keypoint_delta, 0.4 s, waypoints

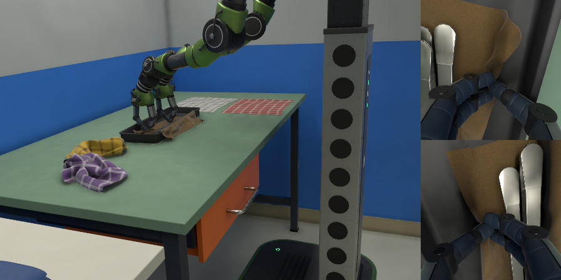R -189 381 1643, 18 98 -8, 90 -19 -40, 0, tips 0 -5 145, 12 1 147, -12 5 147. L -265 381 1508, 3 100 -1, -95 3 33, 0, tips 0 7 146, 12 -5 147, -12 -4 147. Base. Camera 1204, -1 28 96, 100 5 0

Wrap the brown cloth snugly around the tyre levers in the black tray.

R502506499500499500500499500t500516492i500488494m500486493 L500500500t500482491i500513494m500514493
